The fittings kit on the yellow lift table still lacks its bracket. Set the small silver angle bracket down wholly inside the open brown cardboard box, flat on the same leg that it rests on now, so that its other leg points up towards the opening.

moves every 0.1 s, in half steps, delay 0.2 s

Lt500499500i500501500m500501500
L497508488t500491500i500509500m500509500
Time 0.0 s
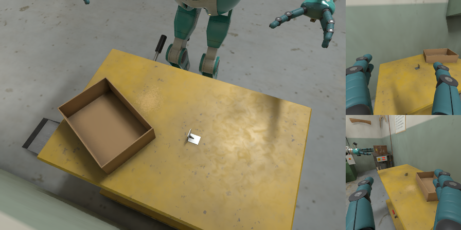C561 R437624441559506419419497441126t500425646i512574647m488574647e408668546 L583624386438507422424517563126t500575645i512426647m488426647e651642494

L491520468t500488500i500512500m500512500
L473534451502500499500t500489500i500511500m500511500
L452544442t500492500i500511500m500511500e503520419
L432548445507498496500t500493500i500511500m500511500e480566403
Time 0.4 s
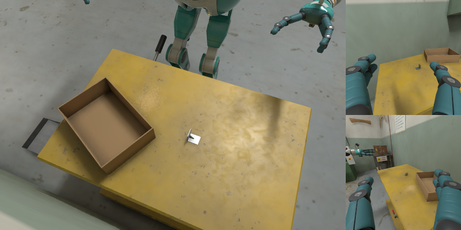C561 R437624441559506419419497441126t500425646i512574647m488574647e408668546 L582627381438507422424517563112t500565646i512436647m488436647e652642491

L424546450517496493500t500494500i500511500m500511500e462584392
L418542456522494490500t500494500i500511500m500511500
L411542464522494490500t500494500i500511500m500511500
L410540474523494491500t500493500i500511500m500511500
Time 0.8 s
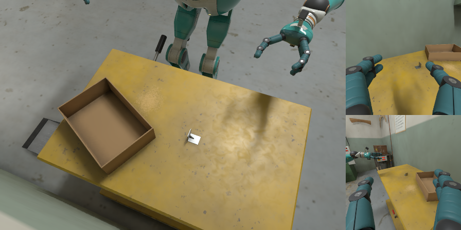C561 R437624441559506419419497441126t500425646i512574647m488574647e408668546 L566638369439516423424514563091t500557646i512448647m488448647e648653470

L408542482524494490500t500492500i500511500m500511500
L409544484525492487500t500491500i500505500m500505500
L412546480526492489500t500491500i500505500m500505500
L414550472526494489500t500491500
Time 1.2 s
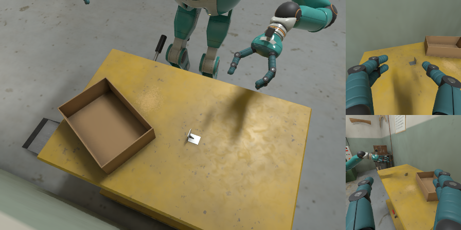C561 R437624441559506419419497441126t500425646i512574647m488574647e408668546 L546648364444534424422508562071t500549646i512461647m488461647e636663446

L419554464526496489500t500501500i500501500m500501500
L427554459524496490500t500494499i500508499m500508499
L432552456523494491500t500496500i500501500m500501500
L445544463517496493500t500491499i500506499m500506499
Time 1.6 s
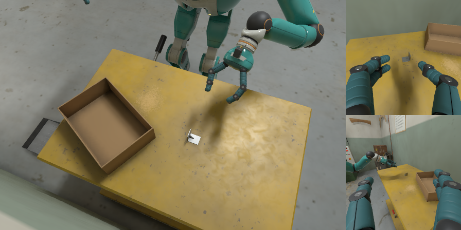C561 R437624441559506419419497441126t500425646i512574647m488574647e408668546 L527660357450552431420503560061t500542646i512464647m488464647e619665424

L461536470510498497500t500498500i500497500m500497500
L477526481
L489512490
L498504497
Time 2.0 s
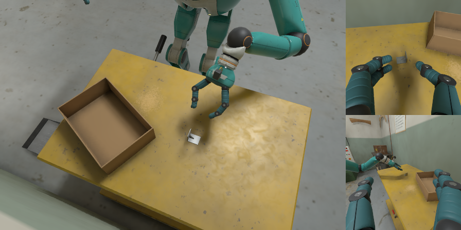C561 R437624441559506419419497441126t500425646i512574647m488574647e408668546 L516669350455562436418500558051t500536645i512467646m488467646e604666415

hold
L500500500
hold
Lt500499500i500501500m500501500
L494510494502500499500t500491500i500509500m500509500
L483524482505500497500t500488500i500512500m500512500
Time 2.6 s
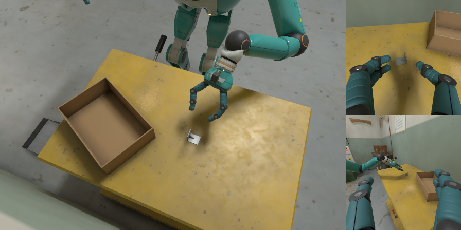C561 R437624441559506419419497441126t500425646i512574647m488574647e408668546 L515670349454561436418500558055t500537646i512465646m488465646e603667415

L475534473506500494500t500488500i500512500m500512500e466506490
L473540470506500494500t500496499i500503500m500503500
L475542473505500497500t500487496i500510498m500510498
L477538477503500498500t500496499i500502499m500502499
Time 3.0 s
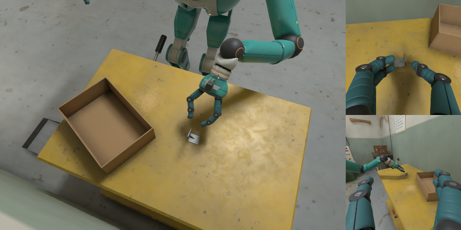C561 R437624441559506419419497441126t500425646i512574647m488574647e408668546 L511676345456565438418500558032t500525646i512476647m488476647e599667413

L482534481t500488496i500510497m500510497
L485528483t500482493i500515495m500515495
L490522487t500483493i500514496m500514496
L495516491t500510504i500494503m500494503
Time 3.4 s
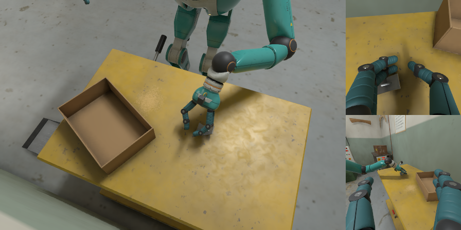C561 R437624441559506419419497441126t500425646i512574647m488574647e408668546 L506684340457567439418500558016t500516643i512482645m488482645e592668412

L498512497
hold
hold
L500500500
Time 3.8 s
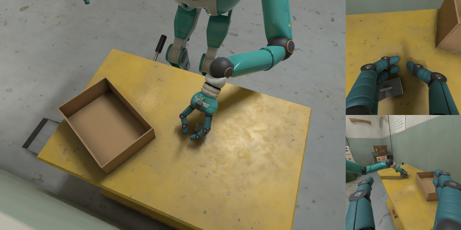C561 R437624441559506419419497441126t500425646i512574647m488574647e408668546 L505688338457567439418500558019t500518644i512482646m488482646e591669412

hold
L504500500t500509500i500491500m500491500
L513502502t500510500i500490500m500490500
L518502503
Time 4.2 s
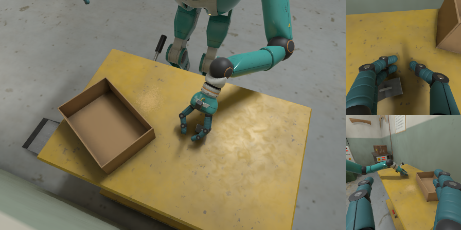C561 R437624441559506419419497441126t500425646i512574647m488574647e408668546 L505688338457567439418500558026t500522645i512479647m488479647e591669412

L522502501
L521502497
L522502494
L522500494
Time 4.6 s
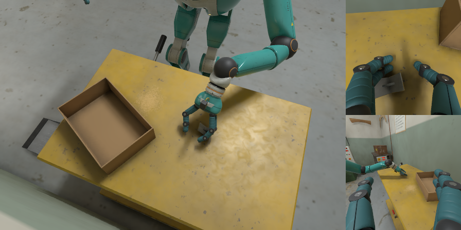C561 R437624441559506419419497441126t500425646i512574647m488574647e408668546 L509688339457567439418500558045t500532645i512470647m488470647e594669413

L523500491
L521498492e512498505
L521498492e512498505
L517498493e510498501
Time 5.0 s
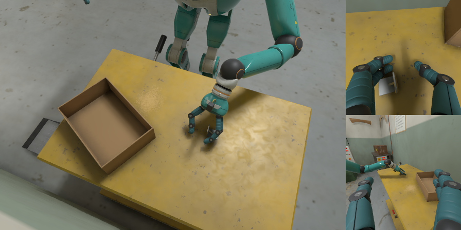C561 R437624441559506419419497441126t500425646i512574647m488574647e408668546 L514688337457567439418500558045t500532645i512470647m488470647e598668414

L510498494
hold
hold
L501500502i500501500m500501500
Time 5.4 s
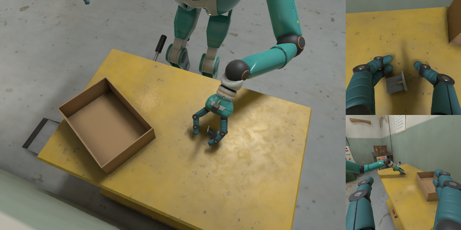C561 R437624441559506419419497441126t500425646i512574647m488574647e408668546 L517688336457567439418500558045t500532645i512470647m488469647e600667414

L505500509500498500500t500495500i500505500m500505500
L507500517500496500500
L510498522500494500500i500505500m500505500
L513500525500492500500t500495500i500505500m500505500
L510500522500494500500t500499500i500501500m500501500
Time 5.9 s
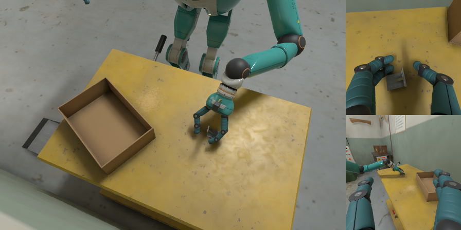C561 R437624441559506419419497441126t500425646i512574647m488574647e408668546 L518688337458567439418500557039t500529645i512473647m488473647e601668415

L508500518t500492498i500506498m500506498
L506500510500498500500t500498500i500502500m500502500
L504500507t500494499i500505499m500505499
Lt500502501i500499501m500499501
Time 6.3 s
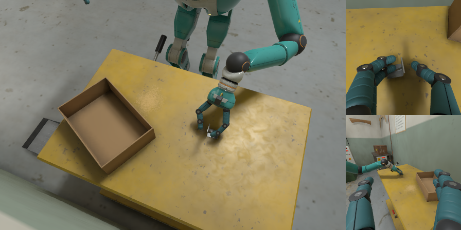C561 R437624441559506419419497441126t500425646i512574647m488574647e408668546 L520687342460567437415500553031t500525645i512477646m488477646e604669418

Lt500501501
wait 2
Lt500495500i500505500m500505500
hold
Lt500495500i500505500m500505500
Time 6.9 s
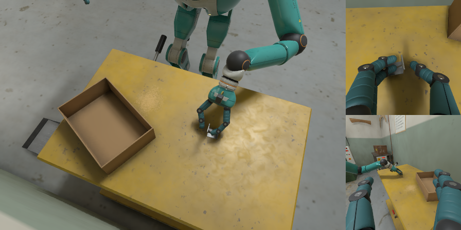C561 R437624441559506419419497441126t500425646i512574647m488574647e408668546 L521687343461567437415500552028t500523646i512478647m488478647e604670418

Lt500495500i500505500m500505500
Lt500495500i500505500m500505500
Lt500495500i500505500m500505500
Lt500495500i500505500m500505500
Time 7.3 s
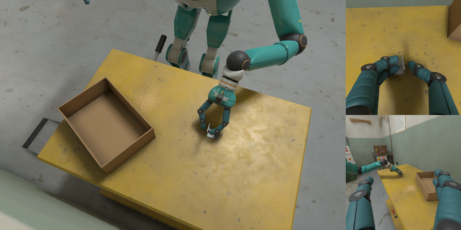C561 R437624441559506419419497441126t500425646i512574647m488574647e408668546 L521687343461567437415500552017t500517645i512483647m488483647e604670418

Lt500495500i500505500m500505500
Lt500495500i500505500m500505500
Lt500495500i500505500m500505500
Lt500495500i500506500m500505500
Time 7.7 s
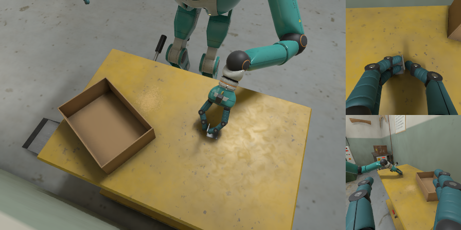C561 R437624441559506419419497441126t500425646i512574647m488574647e408668546 L521687343461567437415500552005t500511645i512489647m488489647e604670418

Lt500497498i500503498m500503498
Lt500493496i500506497m500506497
Lt500489494i500508496m500508496
L500494500
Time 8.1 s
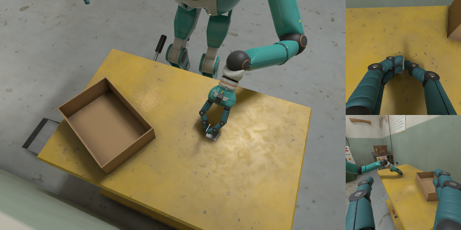C561 R437624441559506419419497441126t500425646i512574647m488574647e408668546 L521687343461567437415500552000t500509646i512492648m488492647e604670418

L500484500
L497468499i500508496m500508496
L496454500
L488440500
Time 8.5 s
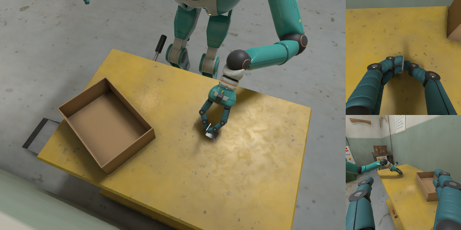C561 R437624441559506419419497441126t500425646i512574647m488574647e408668546 L521686343461567437415500553000t500508645i512492647m488492647e604669418

L477430500e472478468
L462428499e456478461
L445434502e443476459
L439448503
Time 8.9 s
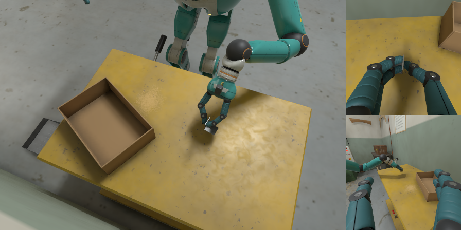C561 R437624441559506419419497441126t500425646i512574647m488574647e408668546 L518673343461567437415500553000t500508645i512492646m488492646e601665412

L443466501
L459484501
L482492501
hold
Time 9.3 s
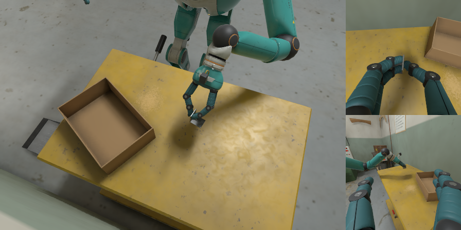C561 R437624441559506419419497441126t500425646i512574647m488574647e408668546 L506662344461567437415500553000t500508645i512492646m488492646e589660405

hold
L477500500500502500500
L451498499500506500500
L427496502500510500500
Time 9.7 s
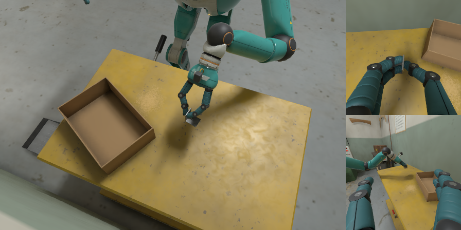C561 R437624441559506419419497441126t500425646i512574647m488574647e408668546 L504661344461567437415500553000t500508645i512492646m488492646e586660404

L412496501500510500500e430492488
L402496502500512500500e424486489
L399498502500514500500e436468482
L401498501498512501500e440462485
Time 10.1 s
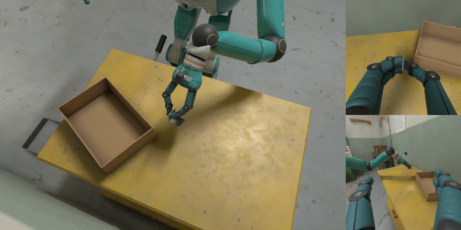C561 R437624441559506419419497441126t500425646i512574647m488574647e408668546 L488660344457567440419500558000t500508645i512492646m488492646e575658401

L401502501499512503500e431472494
L399502502501514502500e426472500
L401508501500514500500e431460497
L401508501498512501500e428458501
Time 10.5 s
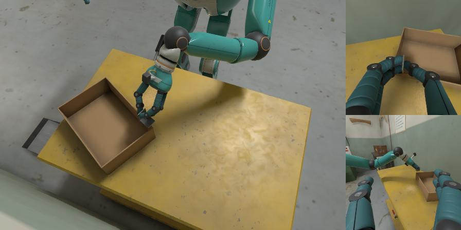C561 R437624441559506419419497441126t500425646i512574647m488574647e408668546 L465660345451567444425500566000t500508645i512492646m488492646e559651398

L403514501498512501500
L406522502500512500500
L414526500500512500500
L426534500501510502500
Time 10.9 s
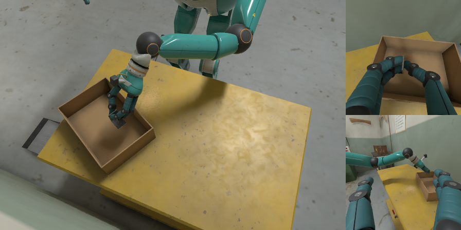C561 R437624441559506419419497441126t500425646i512574647m488574647e408668546 L443663346446567449432500573000t500508645i512492646m488492646e543643400

L440542501499508503500
L456550500
L471552498
L483550499
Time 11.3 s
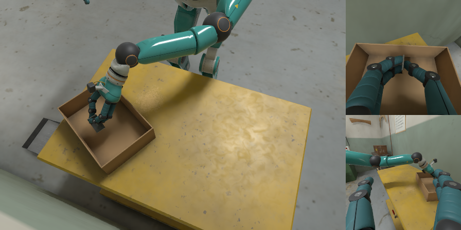C561 R437624441559506419419497441126t500425646i512574647m488574647e408668546 L426670346442567454437500578000t500508645i512492646m488492646e527636406

L493544500
L497538499
L499532498
L500520500
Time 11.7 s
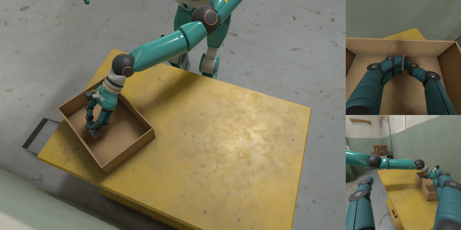C561 R437624441559506419419497441126t500425646i512574647m488574647e408668546 L421681346441567454438499578000t500508645i512492646m488492646e519635412

L500514500
L500508500
L500502500
hold
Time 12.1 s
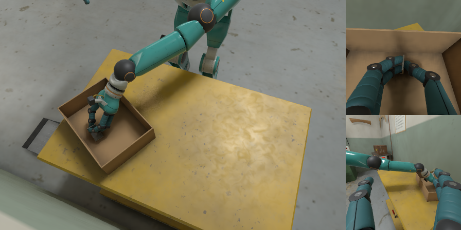C561 R437624441559506419419497441126t500425646i512574647m488574647e408668546 L421686346441567454438499578000t500508645i512492646m488492646e517635414

hold
L500502500t500492497i500506498m500506498
Lt500497499i500502499m500502499
Lt500501500i500499500m500499500
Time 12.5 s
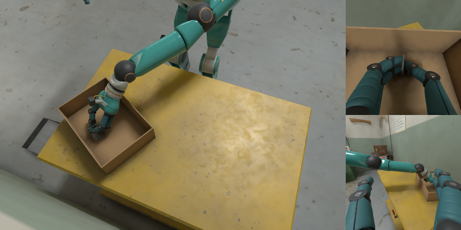C561 R437624441559506419419497441126t500425646i512574647m488574647e408668546 L421687346441567454438499578000t500508645i512492646m488492646e516635415

Lt500502500i500498500m500498500
L500498500t500503500i500497500m500497500
L500494500t500504500i500496500m500496500
L501482502t500512500i500488500m500488500
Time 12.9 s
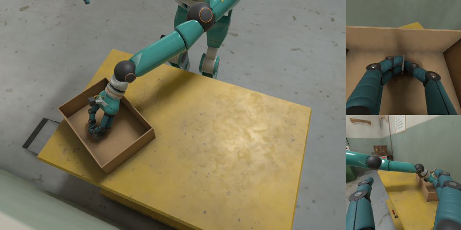C561 R437624441559506419419497441126t500425646i512574647m488574647e408668546 L421687346441567454438499578001t500509646i512491647m488491647e516635415

L504468502t500520500i500481500m500481500
L509450507t500525500i500475500m500475500
L513434513i500481500m500481500
L522422522
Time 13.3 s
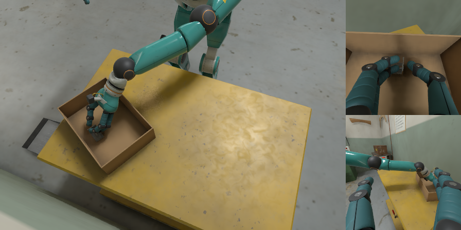C561 R437624441559506419419497441126t500425646i512574647m488574647e408668546 L421683347441566454438500578022t500520646i512481647m488481647e519636412

L533416529
L542418536
L544424539502500499500t500501500
L539440535
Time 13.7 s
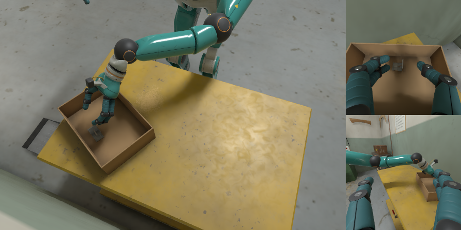C561 R437624441559506419419497441126t500425646i512574647m488574647e408668546 L427666351442566453438500578059t500538646i512463647m488463647e531637404

L531456528
L516478516
L505494504
L500500500
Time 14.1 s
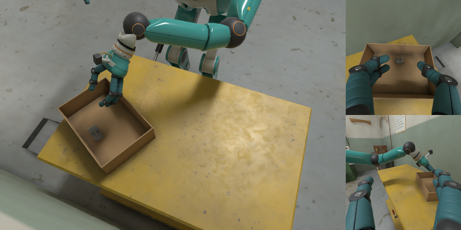C561 R437624441559506419419497441126t500425646i512574647m488574647e408668546 L436652358442567453437500578060t500539646i512462647m488462647e540637399

hold
hold
hold
hold
